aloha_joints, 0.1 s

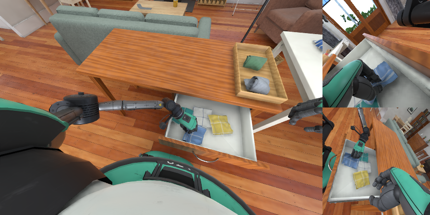R joints 106 107 -102 119 115 -66 -56, 351 -377 934, -1 -2 -100, 48 87 -2, 24, tips 15 27 124, 21 66 125, 4 66 125, -13 67 122, -28 68 109. L joints 47 29 -82 90 -91 42 117, 330 -63 675, -5 -18 -98, 22 96 -18, 3, tips 16 -36 124, 21 -53 126, 3 -55 126, -13 -55 122, -29 -60 110. Torso joints 243. Base. Head 15 54. Camera 122 19 1277, 46 15 -87, 26 -97 -3
[0.825, 0.509, -1.429, 1.574, -1.583, 0.740, 2.042, 0.03, 0.016, -0.036, 0.124, 0.021, -0.053, 0.126, 0.003, -0.055, 0.126, -0.013, -0.055, 0.122, -0.029, -0.060, 0.110, 1.848, 1.873, -1.784, 2.071, 2.003, -1.146, -0.982, 0.25, 0.015, 0.027, 0.124, 0.021, 0.066, 0.125, 0.004, 0.066, 0.125, -0.013, 0.067, 0.122, -0.028, 0.068, 0.109, 0.243, 0.000, 0.000, 0.000, 0.263, 0.942]

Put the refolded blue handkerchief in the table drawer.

[0.835, 0.511, -1.440, 1.585, -1.617, 0.736, 2.086, 0.25, 0.015, -0.028, 0.124, 0.021, -0.068, 0.125, 0.004, -0.066, 0.125, -0.013, -0.064, 0.122, -0.028, -0.067, 0.109, 1.848, 1.873, -1.784, 2.071, 2.003, -1.146, -0.982, 0.25, 0.015, 0.028, 0.124, 0.021, 0.066, 0.125, 0.004, 0.067, 0.126, -0.013, 0.067, 0.122, -0.027, 0.068, 0.109, 0.243, 0.000, 0.000, 0.000, 0.262, 0.942]
